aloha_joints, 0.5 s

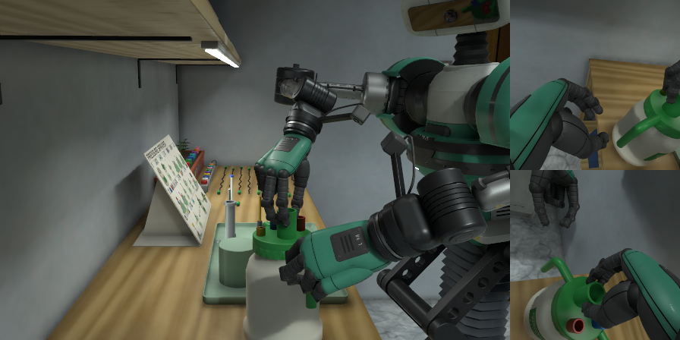R joints 100 18 -93 105 67 -63 52, 434 124 242, -1 0 -100, 75 67 -1, 25, tips 15 26 124, 25 65 126, 6 67 125, -10 42 57, -22 42 51. L joints 25 101 -41 116 143 -25 -1, 435 284 211, -4 -73 -69, -100 -1 7, 27, tips 15 -26 124, 24 -68 125, 6 -68 125, -10 -41 66, -21 -39 60. Torso joints 283. Base. Camera 622 859 474, -17 -96 -20, -98 17 1
[0.441, 1.766, -0.712, 2.030, 2.492, -0.444, -0.013, 0.28, 0.015, -0.026, 0.124, 0.024, -0.068, 0.125, 0.006, -0.068, 0.125, -0.010, -0.041, 0.066, -0.021, -0.039, 0.060, 1.747, 0.309, -1.616, 1.829, 1.161, -1.101, 0.916, 0.26, 0.015, 0.026, 0.124, 0.025, 0.065, 0.126, 0.006, 0.067, 0.125, -0.010, 0.042, 0.057, -0.022, 0.042, 0.051, 0.283, 0.000, 0.000, 0.000]

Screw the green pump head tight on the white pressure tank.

[0.440, 1.765, -0.710, 2.030, 2.490, -0.444, -0.011, 0.28, 0.015, -0.026, 0.124, 0.024, -0.068, 0.125, 0.006, -0.068, 0.125, -0.010, -0.041, 0.066, -0.020, -0.039, 0.059, 1.734, 0.311, -1.625, 1.832, 1.143, -1.091, 0.924, 0.11, 0.020, 0.062, 0.110, 0.021, 0.046, 0.119, 0.006, 0.051, 0.118, -0.010, 0.042, 0.057, -0.021, 0.041, 0.052, 0.283, 0.000, 0.000, 0.000]
